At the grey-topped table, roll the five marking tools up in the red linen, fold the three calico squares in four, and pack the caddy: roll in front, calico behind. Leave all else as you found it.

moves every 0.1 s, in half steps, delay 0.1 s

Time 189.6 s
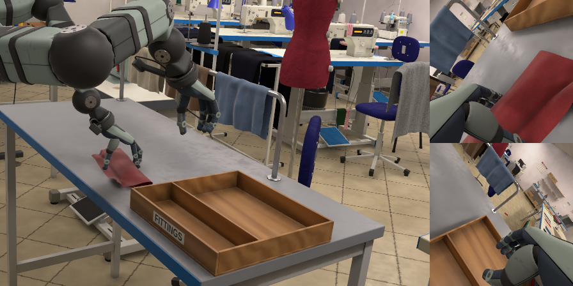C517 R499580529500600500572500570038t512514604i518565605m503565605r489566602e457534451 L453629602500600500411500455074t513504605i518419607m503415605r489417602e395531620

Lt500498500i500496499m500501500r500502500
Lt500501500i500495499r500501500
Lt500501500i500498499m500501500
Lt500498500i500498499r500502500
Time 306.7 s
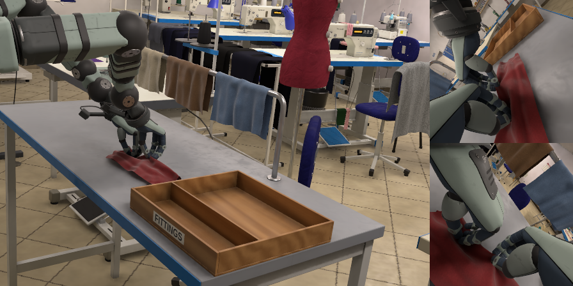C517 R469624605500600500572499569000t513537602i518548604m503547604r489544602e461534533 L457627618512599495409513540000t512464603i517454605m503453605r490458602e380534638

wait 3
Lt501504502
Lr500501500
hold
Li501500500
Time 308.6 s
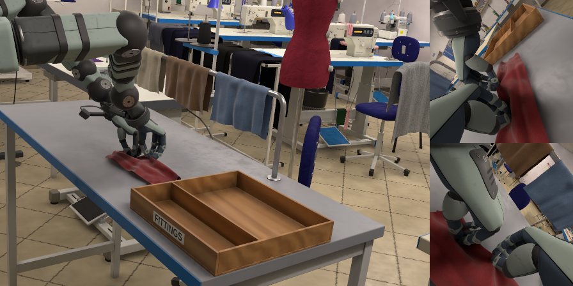C517 R469624605500600500572499569000t513537602i518548604m503547604r489544602e461534533 L457627618512599495409513540000t512464603i517454605m503454605r490460602e380534638

hold
hold
hold
hold
hold
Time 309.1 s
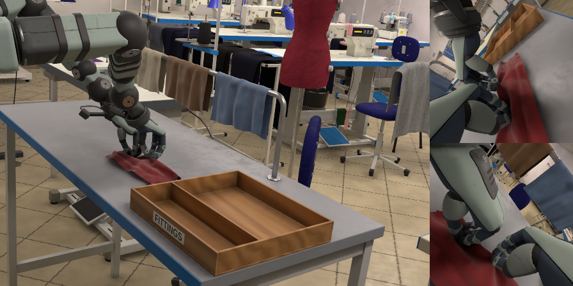C517 R469624605500600500572499569000t513537602i518548604m503547604r489544602e461534533 L457627618512599495409513540000t512464603i517454605m503454605r490460602e380534638

hold
hold
hold
hold
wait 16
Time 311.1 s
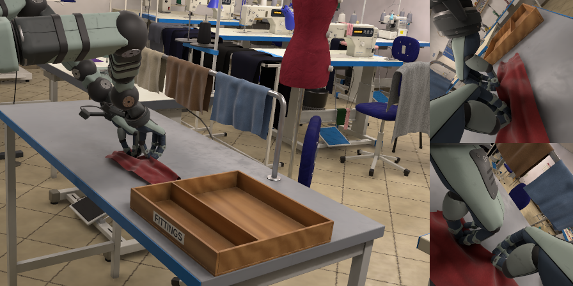C517 R469624605500600500572499569000t513537602i518548604m503547604r489544602e461534533 L457627618512599495409513540000t512464603i517454605m503454605r490460602e380534638

hold
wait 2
R496496498
R492496497
R490496497
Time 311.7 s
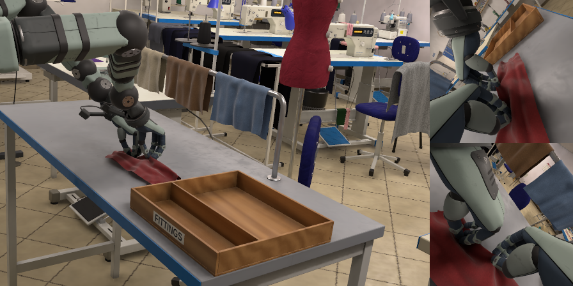C517 R469624605500600500572499569000t513537602i518548604m503547604r489544602e461534533 L457627618512599495409513540000t512464603i517455605m503454605r490460602e380534638

R490496499
R490496499
R492496499 L496510500
R494494499
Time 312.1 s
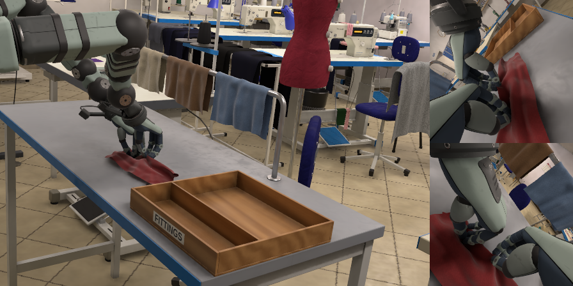C517 R467623605500600500572499569000t513537602i518548604m503547604r489544602e460534533 L457627618512599495409513540000t512464603i517455605m503454605r490460602e380534638

R496492500 L494508497
R498492500
R498492500
R498490500
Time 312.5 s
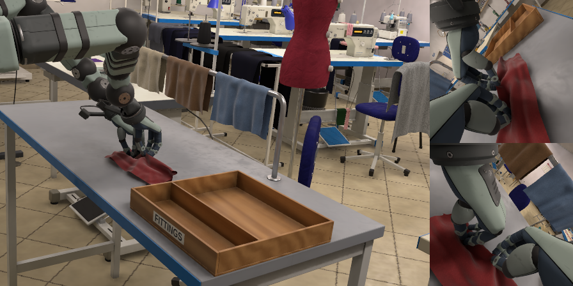C517 R467622605500600500572499569000t513537602i518548604m503547604r489544602e460533533 L457627618512599495409513540000t512464603i517455605m503454605r490460602e379534638

R498490502
R500500498
R500502498
L496508498
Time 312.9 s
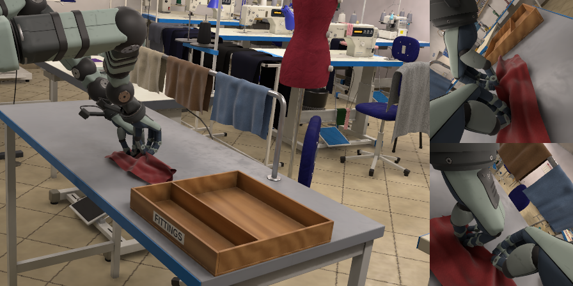C517 R467622605500600500572499569000t513537602i518548605m503547604r489544602e460533533 L457627618512599495409513540000t512465603i517455605m503454605r490460602e379534638

hold
hold
hold
hold
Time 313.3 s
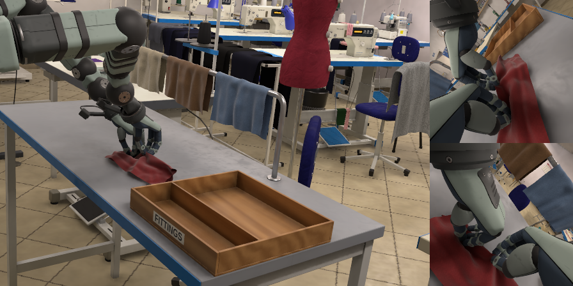C517 R466622606500600500572499569000t513537602i518548605m503547604r489544602e460533533 L457627618512599495409513540000t512465603i517455605m503454605r490460602e379534638

hold
hold
hold
hold
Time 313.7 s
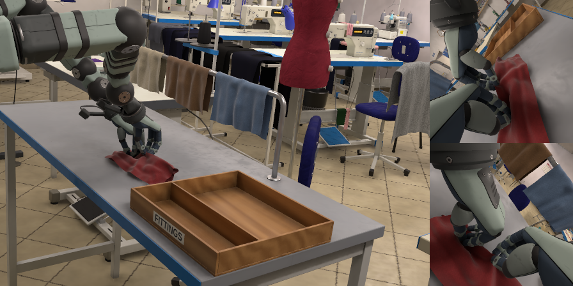C517 R466622606500600500572499569000t513537602i518548605m503547604r489544602e460533533 L457627618512599495409513540000t512465603i517455605m503455605r490460602e379534638

hold
hold
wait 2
R500502496
R500506496
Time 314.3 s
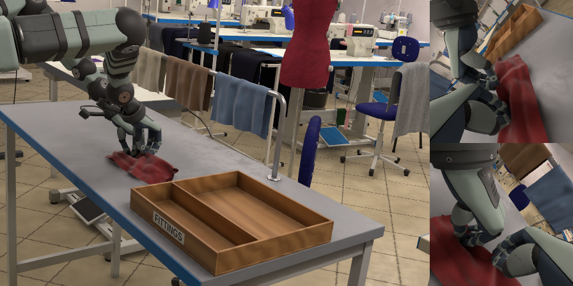C517 R467622605500600500572499569000t513537602i518548605m503547604r489544602e460533533 L457627618512599495409513540000t512465603i517455605m503455605r490460602e379534638

R499510494
R499512492
R499512490
R499512492
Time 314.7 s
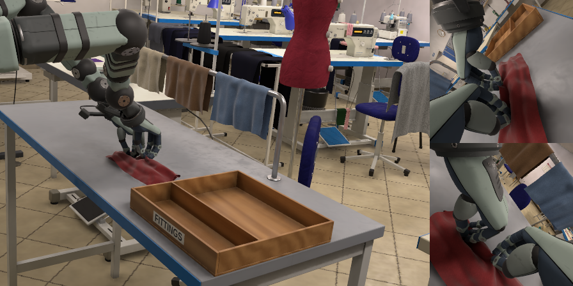C517 R466625604500600500572499569000t513537602i518548604m503547604r489544602e460534533 L457627618511599495409512540000t512465603i517455605m503454605r490460602e379534638

R499512492
R499508494
R500504496498498502500
hold
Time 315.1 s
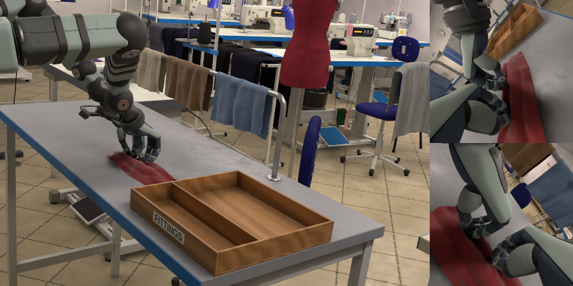C517 R466626603500600500572500570000t513537602i518548604m503547604r489544602e461535533 L457627618511599495409512540000t512464603i517455605m503454605r490460602e380534638

R498500498500500500500
R498500498
hold
hold
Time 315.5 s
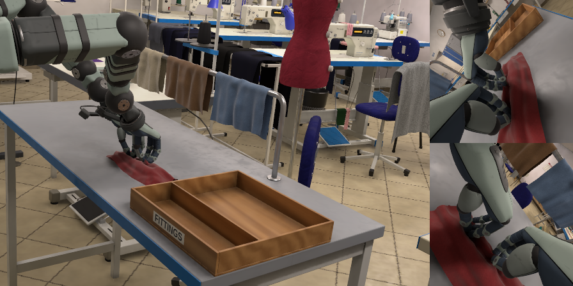C517 R466627603500600500572500570000t513537602i518548604m503547604r489544602e461535533 L457627618511599495409512540000t512464603i517455605m503454605r490460602e380534638

hold
hold
Lr500499500
L496506500t501505501i500498500m500498500r500496500
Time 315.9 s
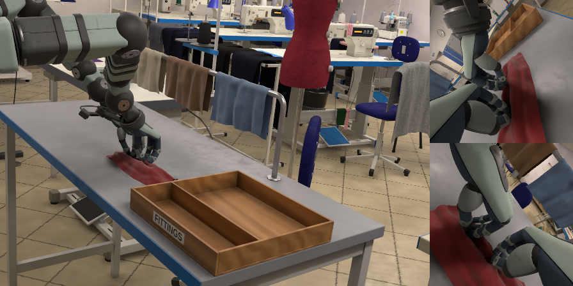C517 R466627603500600500572500570000t513537602i518548604m503547604r489544602e461535533 L457627618511599495409512540000t512464603i517455605m503454605r490460602e380534638

Lt501506502i500497500m500497500r500492500
Li500496500m500496501r500492500
L498504498t501507502r500494500
Lt501509503i500496501m500497501
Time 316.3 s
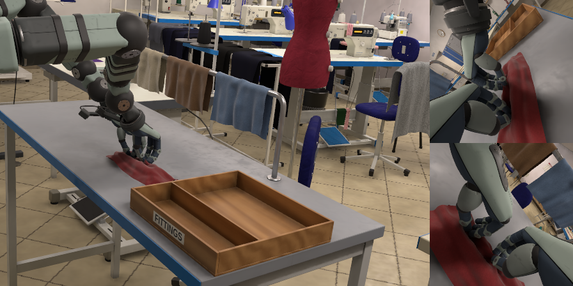C517 R466627603500600500572500570000t513537602i518548604m503547604r489544602e461535533 L457627618511599495409512540000t512465603i517453605m503452605r490452602e379534638

Rt501506498i500495498 Lt501510503i501496501m500497501r500498500
Rt500501500i500497499m500500501r500502500 L496504498t501511503i501496501
R498498500t500493502i500502501m500504501r500506500 L496502498t501512502i501495501m500497500r500498500
R498496500t500490502i500504501m500505501r500508500 L496502500t501512502i500495501m500499500
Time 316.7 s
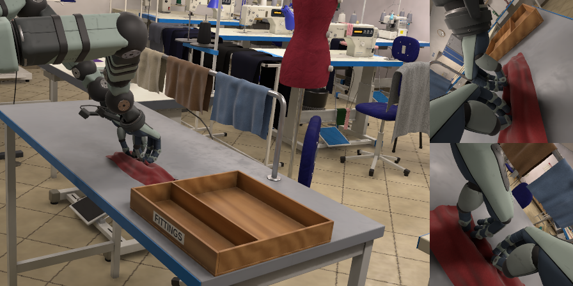C517 R466626603500600500572500570000t513536603i518548605m503547605r489546602e461535533 L457627618511599495409512540006t513469604i518451605m503449606r490450602e379533638

Rt500489502i500504501m500505501 L496500500t501512501i500495500
R500494498t500491501i500505500m500505500r500506500 L496498500t500511501i500496500r500499500
R500488498t499496501i500502500m500502500r500502500 L496490500500498502500t500510501i500496500m500499500r500498500
R500478496t499494500i500504500m500504500r500505500 L496480502502496504500i500499500
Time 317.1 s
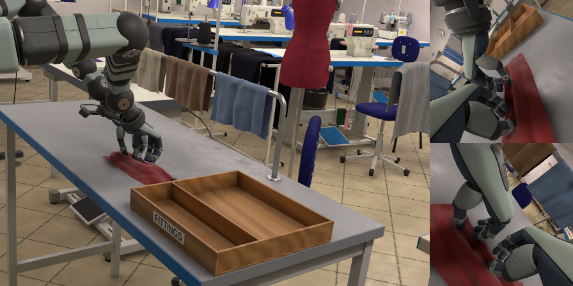C517 R467625603500600500572500570015t513525604i518553605m503553605r489553602e461534532 L457626618510599495409512540019t513479605i518446605m503448606r490448602e379532638

R501468492t500498500i500502500m500502500r500502500 L494470501503490506500t500501500m500498500r500498500
R501464486t500496500i500505500m500504500r500504500 L490464501503484506500t500495499
R502470482i500503500m500503500 L486468503503478506500m500498500r500498500
R504480482500502500500 L483478504501472506500
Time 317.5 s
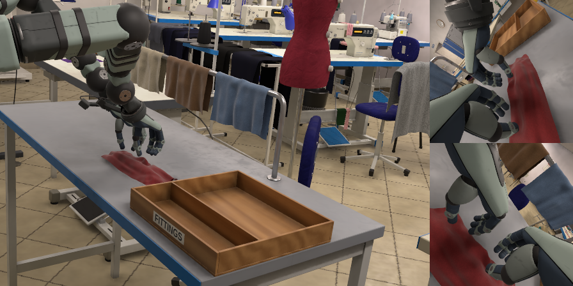C517 R467619601500600500572500570023t513522605i518557605m503557605r489557602e462529529 L455619619506600498405507529020t513478605i518446605m503446606r490446602e378525637

R506490475 L482488504502470504500
R508496461500502500500 L484494502500474502500
R511498453500504500500 L484494502500478502500i500499500m500499500r500499500
R510498457 L482494500502476502500
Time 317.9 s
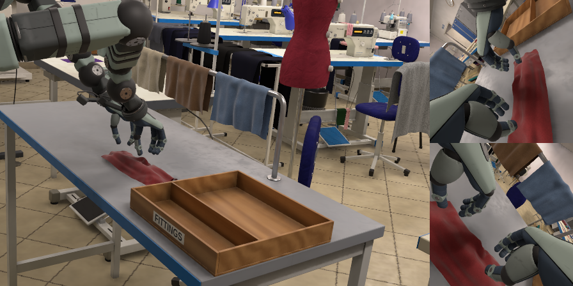C517 R469618594500600500573500568024t512521605i518557605m503558605r489558602e464527523 L451618620504600499401504510019t513477605i518446605m503445606r490445602e376521637

R508498463500502500500e513502469 L482496500502474502500t499500500r500499500
R505500470e510504475 L482498500500470502500
R502502476500502500500e508506483 L480500498500468502500t500501500i500499500m500499500r500499500
R500504480 L480504496500468502500t500501500
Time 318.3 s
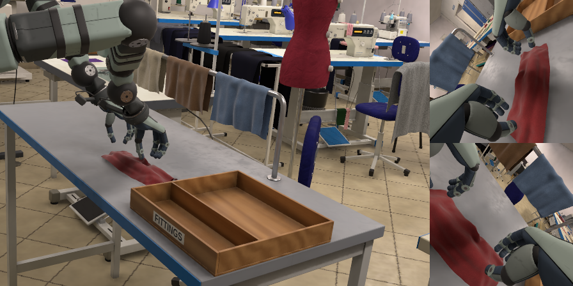C517 R471618587500600500574500567024t512521605i518557605m503558605r489558602e466527518 L447617620503600500401503488020t513477605i518445605m503445606r490444602e376519636

R500504478 L482506496500466502500t500502500i500498500m500498500r500499500
R501508474500502498500 L484508494500468502500t500501500r500499500
R499510472 L487508491502470502500t500501500r500499500e521508486
R499512468500502500500 L487508491502472502500r500499500
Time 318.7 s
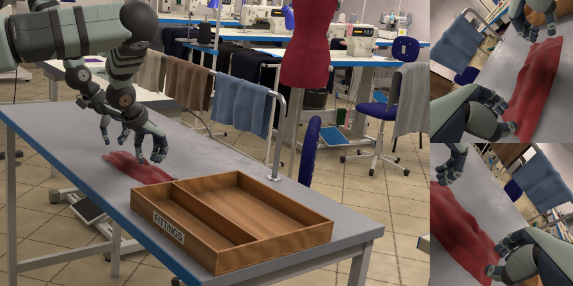C517 R471619582501600500575499566024t512521605i518557605m503558605r489558602e467528514 L444619619502600500407502464023t512478605i518443605m503443606r490443602e379519634

R499512470500504500500 L489508493500476502500t500501500r500499500
R499510472 L490506495500480502500
R498506478 L492504497500484500500
R500504484 L494502497500488500500
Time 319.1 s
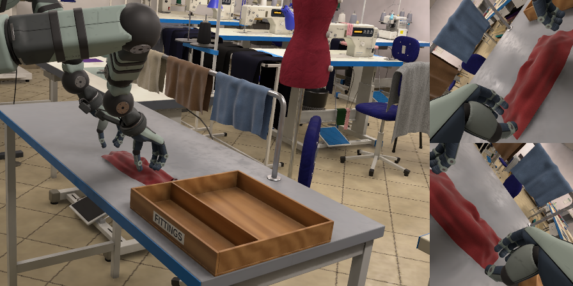C517 R471622576500600500576500565024t512521605i518557605m503558605r489558602e469529510 L442621618501600501413501450024t512479605i518443605m503443606r490442602e383520631

R499502490 L494502497500492500500
hold
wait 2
R498500500
hold
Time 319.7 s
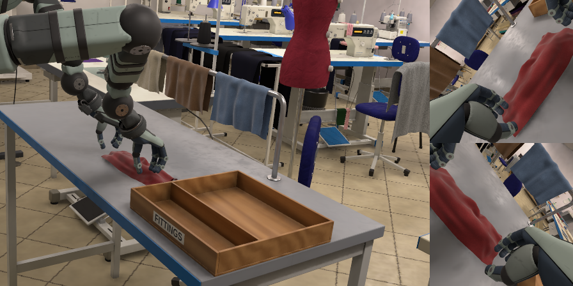C517 R471622575500600500576500565024t512521605i518557605m503558605r489558602e469529509 L442621618501600501415501447024t512479605i518443605m503443606r490442602e384521630

R502504502 L496502496500498500500
R505508507500496500500 L493506493500496502500
R509516511500492500500 L487514491500494502500
R511522513500490500500 L487518489498492500500
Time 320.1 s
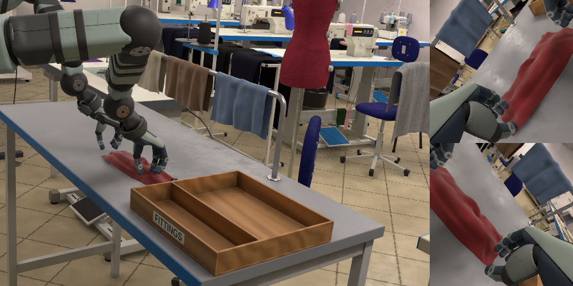C517 R472624576500600500575500566024t512521605i518557605m503558605r489558602e469530509 L441622617500600500416500445024t512479605i518443605m503443606r490442602e385522629

R507524509 L489522491500494500500
R502522504 L492522495
R498516502 L496518500
R498510502 L498512500
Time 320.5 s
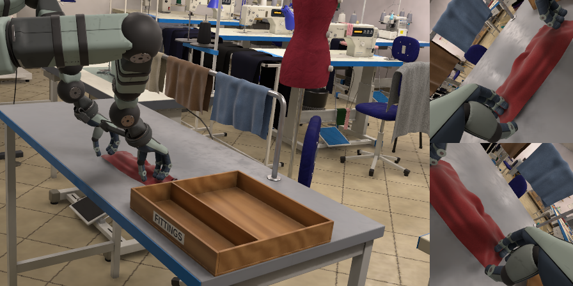C517 R474629578500600500572500569024t512521605i518558605m503558605r489558602e469534510 L439627616500600500418500443024t512479605i518443605m503443606r490442602e387525628

hold
R498502500
hold
hold
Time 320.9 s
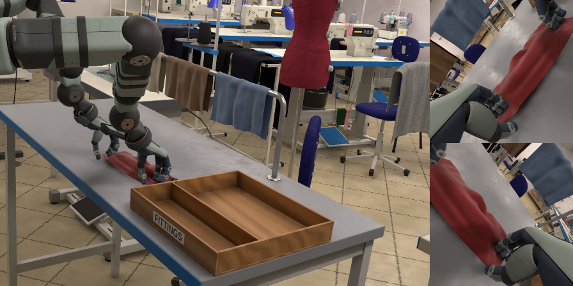C517 R474630578500600500573500569024t512521605i518557605m503558605r489558602e469534511 L439628616500600500418500443024t512479605i518443605m503443606r490442602e388526628

R498498500500498500500
hold
L498500500
R498500498 L498502500
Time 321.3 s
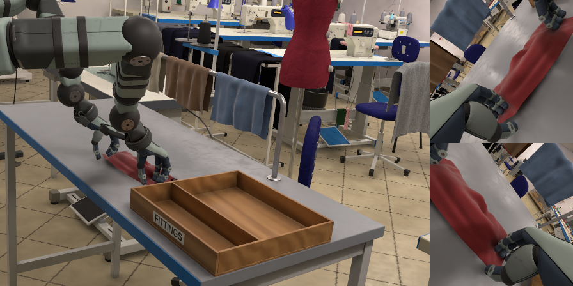C517 R474630578500600500572500570024t512521605i518557605m503558605r489558602e469534511 L439628616500600500418500443024t512479605i518443605m503443606r490442602e388526628

R498502500 L498504498
R498504500 L498504498
R498504500 L498504500
R498506498 L496506500i499499500
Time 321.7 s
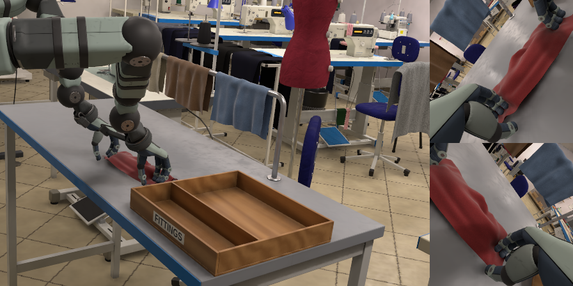C517 R474631578500600500572500569024t512521605i518557605m503558605r489558602e469535511 L440629616500600501418500443024t512479605i518443605m503443606r490442602e388526628

hold
R498504498500500500500i500501500 L498504500m500499500
hold
R498506498 Li500499500
